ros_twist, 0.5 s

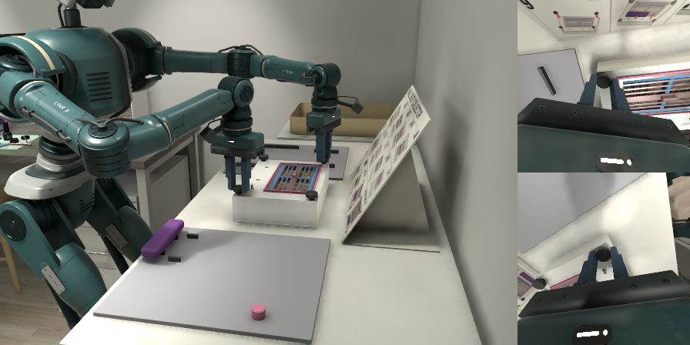R 477 -78 88, 0 0 -100, -99 17 0, 25. L 615 192 89, 1 -1 -100, -24 -97 0, 25. Base. Camera 850 -1033 462, -31 90 -32, 95 32 -2

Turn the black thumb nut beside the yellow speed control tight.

right_twist: {linear: {x: 0.001, y: 0.000, z: -0.001}, angular: {x: 0.00, y: 0.00, z: 1.62}}
right_gripper: {position: 0.040}
left_twist: {linear: {x: 0.001, y: 0.000, z: 0.000}, angular: {x: -0.02, y: 0.01, z: 1.63}}
left_gripper: {position: 0.040}
cmd_vel: {linear: {x: 0.000, y: 0.000}, angular: {z: 0.000}}
